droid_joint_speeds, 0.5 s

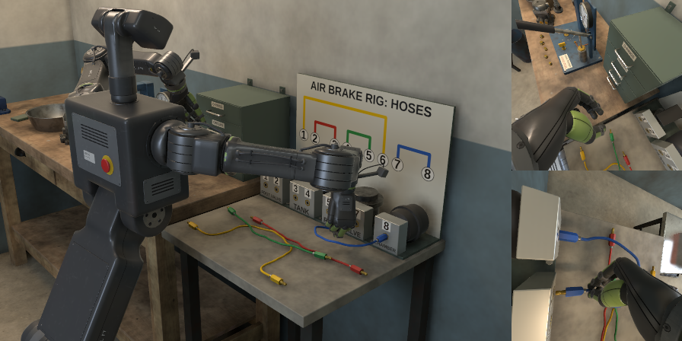R joints 82 59 -98 91 -89 79 -23, 478 -314 61, 26 53 -81, -53 -62 -58, 0, tips 17 39 125, 25 52 126, 6 50 125, -10 43 56, -22 42 51. L joints 113 52 -90 136 -95 100 -5, 399 178 295, 41 -44 -80, -18 -90 40, 16, tips 15 -31 124, 23 -62 126, 6 -62 125, -10 -40 66, -21 -39 59. Torso joints 465. Base. Camera -742 -1230 816, 65 67 -36, 71 -70 -1

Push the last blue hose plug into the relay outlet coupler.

[0.08, -0.07, -0.10, -0.12, 0.07, -0.03, -0.04, 1.00, 0.000, 0.000, 0.000, 0.000, 0.000, 0.000, 0.000, 0.000, 0.000, 0.000, 0.000, 0.000, 0.000, 0.000, 0.000, 0.00, 0.00, 0.00, 0.00, 0.01, 0.00, 0.00, 0.83, 0.000, 0.000, 0.000, 0.000, 0.000, 0.000, 0.000, 0.000, 0.000, 0.000, 0.000, 0.000, 0.000, 0.000, 0.000, -0.002, 0.000, 0.000, 0.000]
